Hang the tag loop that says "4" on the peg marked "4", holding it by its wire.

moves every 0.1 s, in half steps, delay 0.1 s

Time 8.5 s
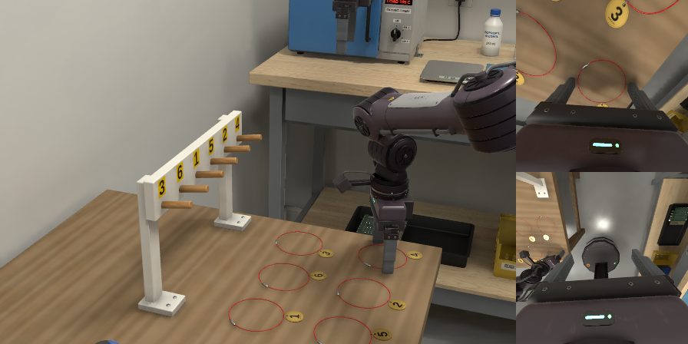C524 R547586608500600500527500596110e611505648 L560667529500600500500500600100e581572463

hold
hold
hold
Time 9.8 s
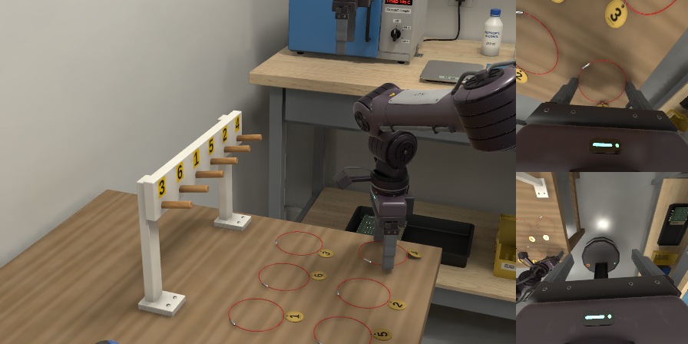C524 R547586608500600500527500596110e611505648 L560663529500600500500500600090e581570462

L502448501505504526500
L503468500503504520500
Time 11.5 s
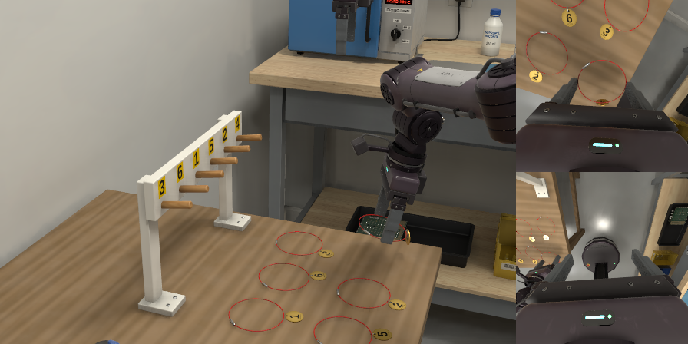C524 R547586608500600500526500596110e611505648 L558651530479598504505497600090e585566456

L459454524507508538500e508484493
L454458525505506536500e504488491
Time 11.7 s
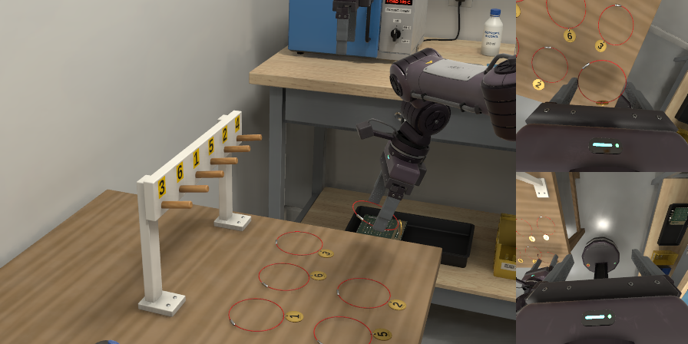C524 R547586608500600500527500596110e611505648 L553644533462592508509495599090e587564454

L452462527506506535500e510498490
L457466527506508535500e517500488
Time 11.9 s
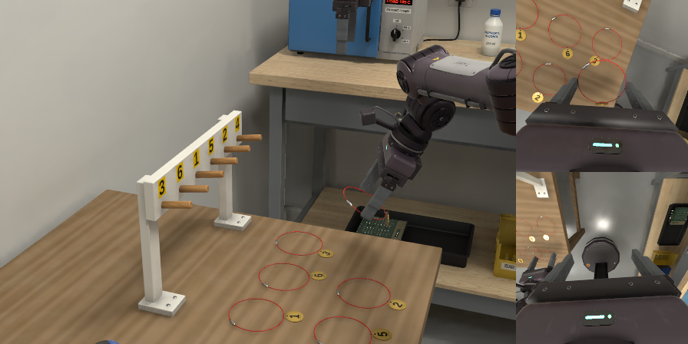C524 R547586608500600500527500596110e610505648 L548640535450586511511494599090e588563453

L463472522506506532500e519498484
L467476520506506529500
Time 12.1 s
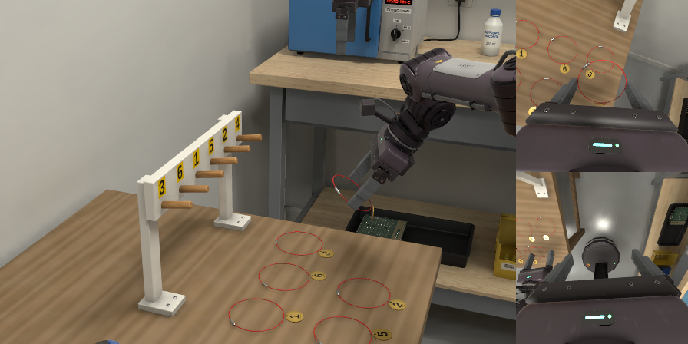C524 R547586608500600500527500596110e610505648 L544637538442581514514493599090e589563452

L472480517505504524500
L476482515504504521500
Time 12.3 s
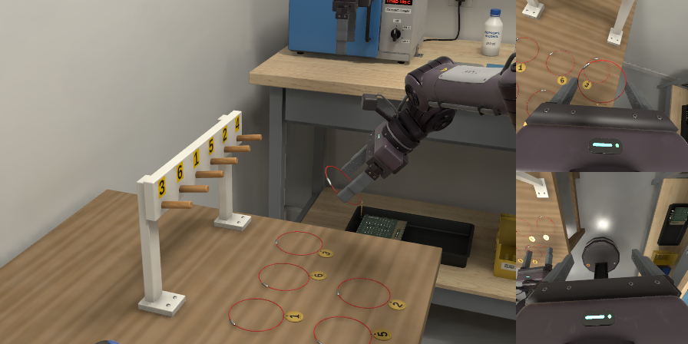C524 R547586608500600500526500596110e611505648 L539634540433572517517493598090e592563450

L476486515504504518500
L478486513504504518500
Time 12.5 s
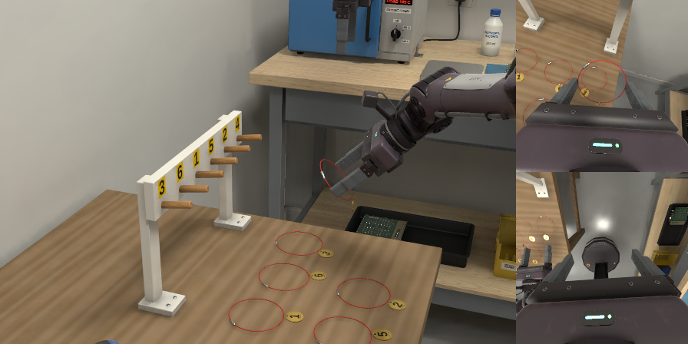C524 R547586608500600500526500596110e611505648 L537633541429568519519493598090e592563449

L479486514504504518500
L480486513503504520500
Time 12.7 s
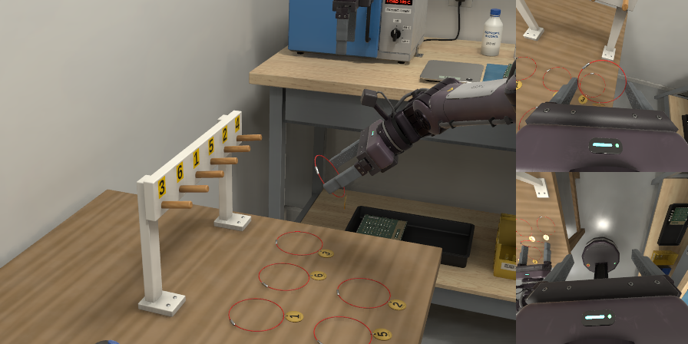C524 R547586608500600500526500596110e611505648 L534632543425563520520493598090e593563449

L479486512503504520500
L476486512504504521500
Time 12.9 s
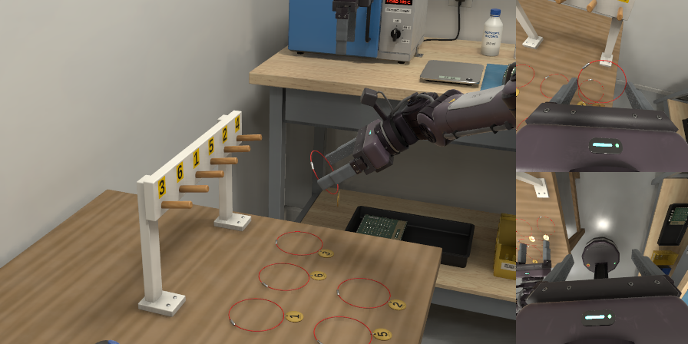C524 R547586608500600500527500596110e611505648 L532630544421558522522493597090e592564450

L472486517505504524500
L468486516504504525500e469522532
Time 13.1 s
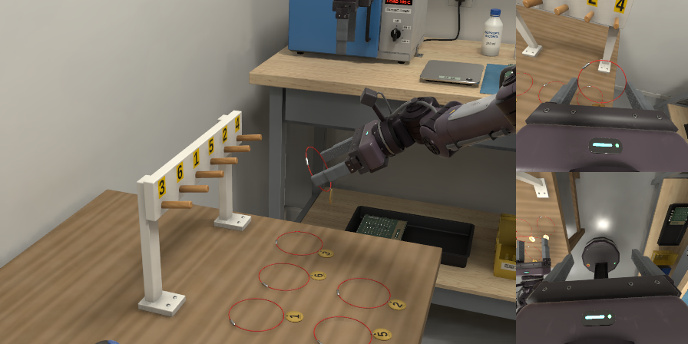C524 R547586608500600500526500596110e611505648 L528629545417550525525493597090e589567453

L463484519504504531500e464522538
L459482521506506535500
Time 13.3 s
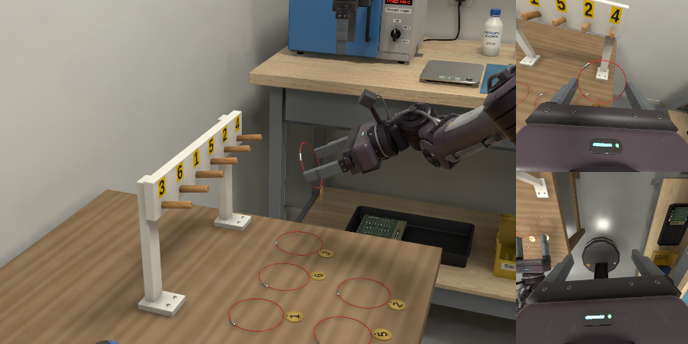C524 R547586608500600500526500596110e611505648 L524627547413541527527495596090e585569457

L456482522507506538500
L454486521507506538500
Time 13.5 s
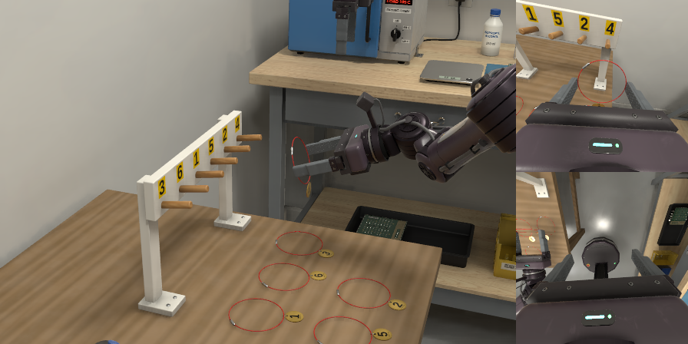C524 R547586608500600500527500596110e611505648 L520626549410531529530496595090e583570459

L454488521506506535500
L454490521506504532500
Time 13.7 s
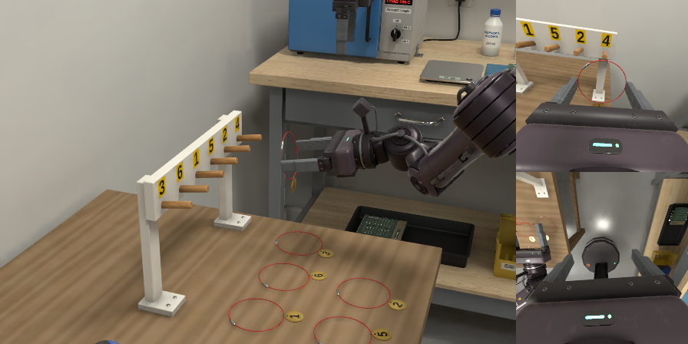C524 R547586608500600500526500596110e611505648 L513625552407514533533498594090e580576466

L453494519504502521500e479518542
L453498519e480502530
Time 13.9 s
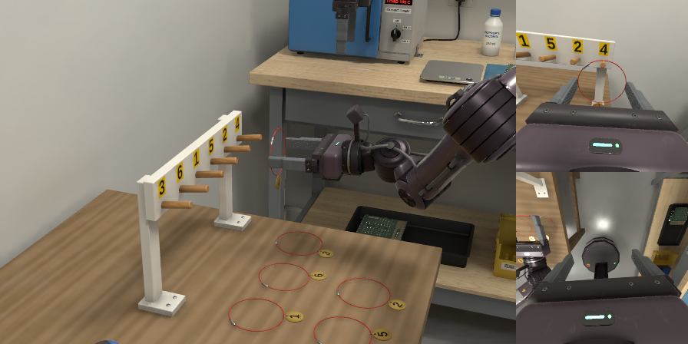C524 R547586608500600500526500596110e611505648 L508624554406503534534500594090e578579471

L458500519e484500521
L468504513e490502517
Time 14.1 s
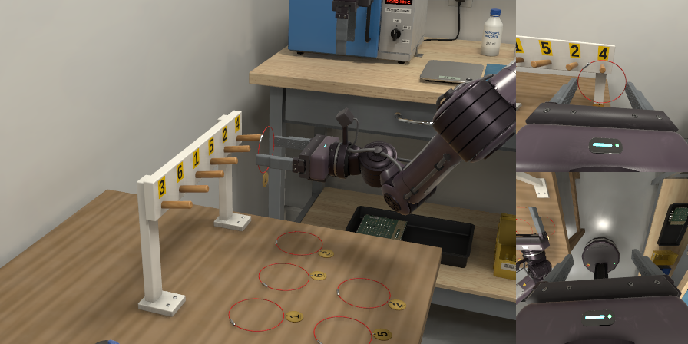C524 R547586608500600500526500596110e611505648 L503624556406501535535500594090e577579472

L477508510
L485512506
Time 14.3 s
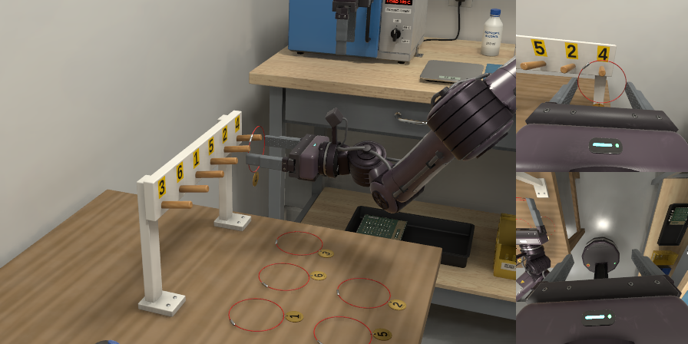C524 R547586608500600500527500596110e611505648 L498625558406501535535500594090e575579475

L494514505
L499512502
